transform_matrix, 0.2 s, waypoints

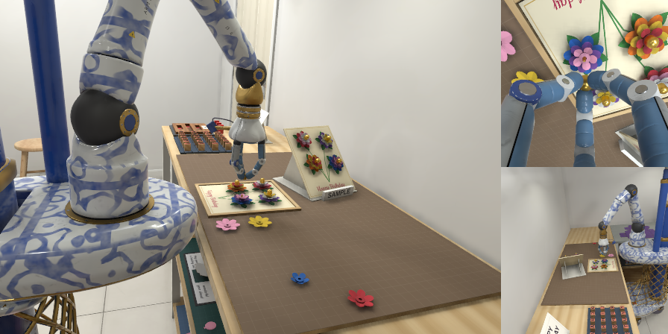R 369 156 100, 0 0 -100, 79 61 0, 7, tips 0 -10 146, 11 6 146, -10 6 146. Base. Camera 129 -652 402, 29 90 -32, 96 -28 7
matrix: -0.615 0.789 -0.003 0.369 0.789 0.615 -0.001 0.156 0.001 -0.003 -1.000 0.100; gripper: 0.007; thumb: 0.000 -0.010 0.146; index: 0.011 0.006 0.146; middle: -0.010 0.006 0.146
base: 0.000 0.000 0.000

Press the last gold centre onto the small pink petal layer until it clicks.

matrix: -0.615 0.789 -0.005 0.369 0.789 0.615 0.001 0.155 0.004 -0.003 -1.000 0.100; gripper: 0.000; thumb: 0.000 0.003 0.139; index: -0.007 -0.004 0.135; middle: 0.007 -0.004 0.134
